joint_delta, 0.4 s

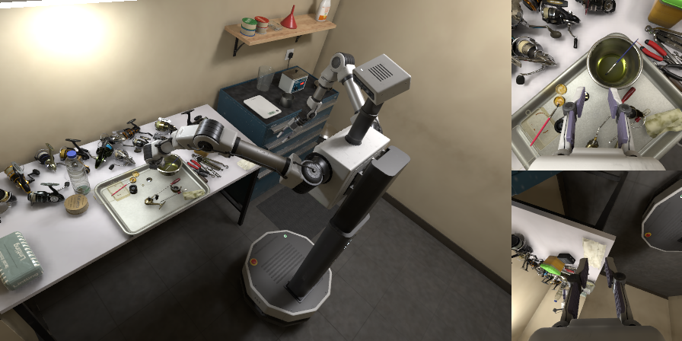R joints 124 17 121 99 -24 -38, 486 -207 874, 22 51 -83, -93 -16 -34, 28. L joints 111 36 65 34 -37 74, 678 494 876, 43 -34 -84, -68 -73 -5, 39. Torso joints 678. Camera -225 1028 1940, 40 -60 -70, -69 -70 21

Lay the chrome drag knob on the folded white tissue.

R500502501501500497500 L361474295516414634500
